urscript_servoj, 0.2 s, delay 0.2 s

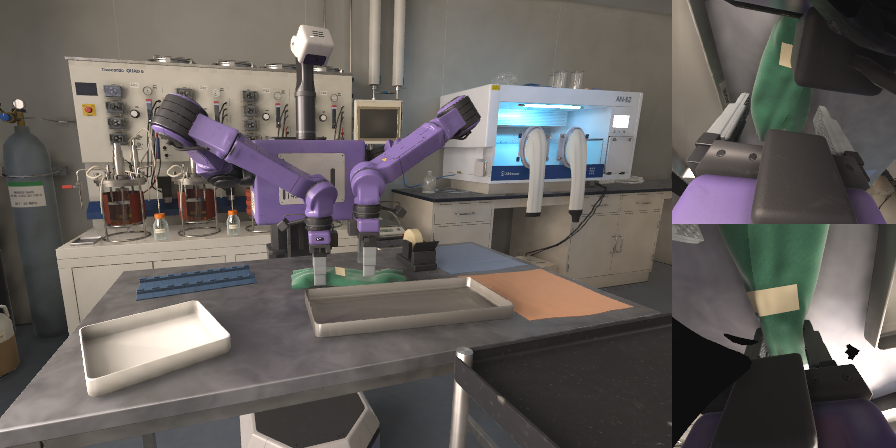R joints 116 21 59 125 -61 -70 35, 332 -33 18, 0 0 -100, 98 -19 0, 51. L joints 125 29 54 126 -54 -70 -1, 363 80 47, 0 0 -100, -97 23 0, 93. Torso joints 715. Base. Camera 1182 -243 330, -94 28 -20, 29 96 0
servoj([2.0256, 0.3693, 1.0351, 2.1897, -1.0662, -1.2271, 0.6172]) # right
rq_move(118) # right
servoj([2.1776, 0.5135, 0.9385, 2.2036, -0.9439, -1.2243, -0.0188]) # left
rq_move(3) # left
set_torso([0.715])
set_base([0.000, 0.000, 0.0000])

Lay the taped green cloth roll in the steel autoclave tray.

rq_move(119) # right
servoj([2.1548, 0.5014, 0.9214, 2.1986, -0.9821, -1.1978, -0.0150]) # left
